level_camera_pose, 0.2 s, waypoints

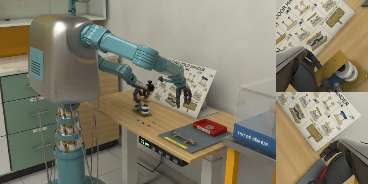R 236 612 1709, 0 100 0, 63 0 78, 65, tips 15 7 124, 21 86 125, 4 87 125. L 22 673 1929, 0 100 5, -84 3 -54, 17, tips 17 -24 107, 17 -68 108, 6 -45 63. Base. Camera 749, 0 31 95, 100 0 0
R559653677500600500563500578065t500500500i500500500m500500500 L505668732500600505416503446017t500500500i500500500m500500500 B500500500

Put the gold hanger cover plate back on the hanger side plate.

L505669732500600505416503446002t500494498i501508497m500500501
